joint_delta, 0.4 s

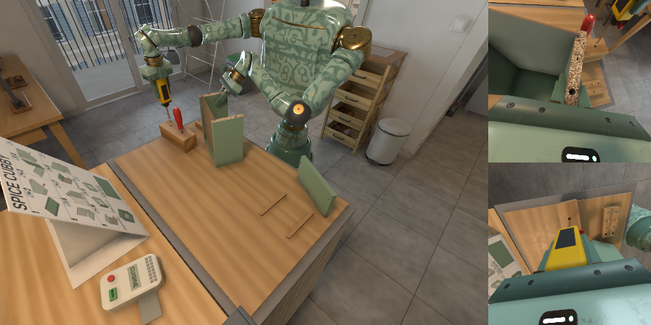R joints 86 35 -66 68 123 -131 -18, 589 -285 246, 0 1 -100, -100 -9 0, 42. L joints 59 -1 -72 109 56 -120 -77, 439 -120 210, 63 -29 -72, -38 -92 4, 16. Torso joints 348. Base. Camera 982 612 704, -51 -53 -68, -72 70 -1

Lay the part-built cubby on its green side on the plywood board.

R501500500500501499500490 L497479474476479493506484 B500500500
